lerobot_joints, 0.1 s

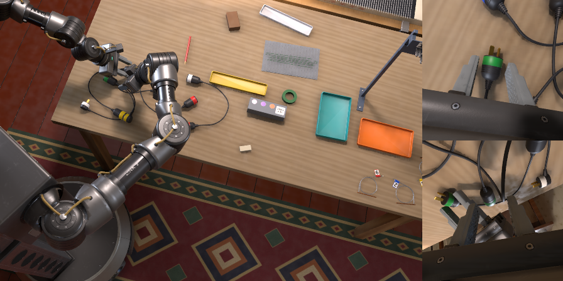R joints 77 5 -82 63 -71 16 48, 541 59 91, -24 54 -81, -97 -20 16, 41. L joints 79 32 -108 98 -33 -25 -91, 602 126 26, 46 -36 -81, -77 -62 -16, 39. Torso joints 713. Base. Camera 134 -609 1571, 28 19 -94, 66 -75 5
{"right_j1.pos": 76.7, "right_j2.pos": 5.1, "right_j3.pos": -81.9, "right_j4.pos": 62.9, "right_j5.pos": -70.6, "right_j6.pos": 15.8, "right_j7.pos": 48.4, "right_grip.pos": 37, "left_j1.pos": 79.2, "left_j2.pos": 32.3, "left_j3.pos": -107.5, "left_j4.pos": 98.1, "left_j5.pos": -32.8, "left_j6.pos": -25.2, "left_j7.pos": -91.1, "left_grip.pos": 35, "t1.pos": 712.6, "forward.pos": 0.0, "left.pos": 0.0, "turn_left.pos": 0.0}

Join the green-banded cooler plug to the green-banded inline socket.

{"right_j1.pos": 76.7, "right_j2.pos": 5.0, "right_j3.pos": -81.9, "right_j4.pos": 62.8, "right_j5.pos": -70.6, "right_j6.pos": 15.9, "right_j7.pos": 48.4, "right_grip.pos": 37, "left_j1.pos": 78.8, "left_j2.pos": 32.1, "left_j3.pos": -107.6, "left_j4.pos": 97.6, "left_j5.pos": -32.3, "left_j6.pos": -25.2, "left_j7.pos": -91.6, "left_grip.pos": 35, "t1.pos": 712.6, "forward.pos": 0.0, "left.pos": 0.0, "turn_left.pos": 0.0}
